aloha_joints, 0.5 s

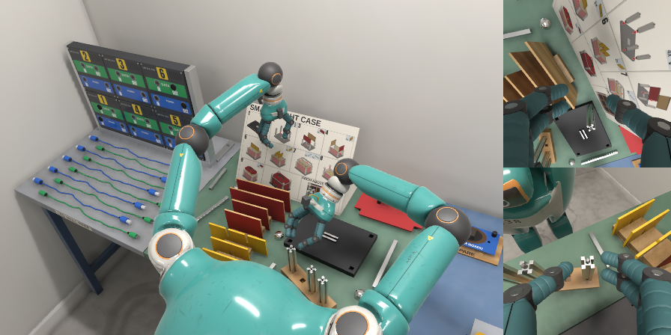R joints 120 46 -83 95 146 -76 2, 357 47 154, -63 36 -69, 45 89 5, 33, tips 0 -25 146, 12 24 147, -12 24 147. L joints 128 58 -78 56 -79 106 0, 630 256 250, 0 0 -100, 88 -47 0, 45, tips 0 32 145, 12 -30 146, -12 -30 146. Torso joints 386. Base. Camera -337 -371 1124, 60 47 -65, 52 -84 -12
[2.239, 1.006, -1.363, 0.969, -1.373, 1.847, -0.009, 0.35, 0.000, 0.032, 0.145, 0.012, -0.030, 0.146, -0.012, -0.030, 0.146, 2.092, 0.808, -1.445, 1.661, 2.541, -1.322, 0.027, 0.26, 0.000, -0.025, 0.146, 0.012, 0.024, 0.147, -0.012, 0.024, 0.147, 0.386, 0.000, 0.000, 0.000]

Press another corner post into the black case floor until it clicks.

[2.238, 1.006, -1.363, 0.969, -1.373, 1.847, -0.009, 0.36, 0.000, 0.032, 0.145, 0.012, -0.030, 0.146, -0.012, -0.030, 0.146, 2.070, 0.796, -1.453, 1.669, 2.519, -1.298, 0.025, 0.26, 0.000, -0.025, 0.146, 0.012, 0.024, 0.146, -0.012, 0.024, 0.146, 0.386, 0.000, 0.000, 0.000]
